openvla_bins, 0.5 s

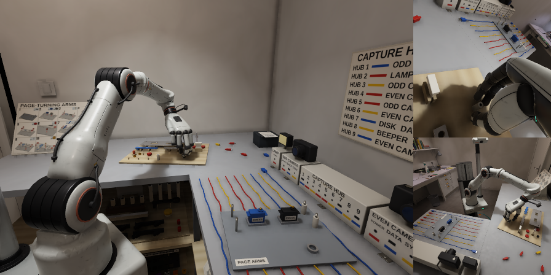R -116 70 1002, 0 96 27, 59 21 -78, 22, tips 21 44 177, 34 88 178, 9 88 178, -14 57 94, -30 56 85. Base. Camera 380, 0 -96 -27

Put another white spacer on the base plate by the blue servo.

128 128 128 128 128 128 12 128 135 128 128 120 128 128 122 128 128 128 128 128 128 128 128 128 128
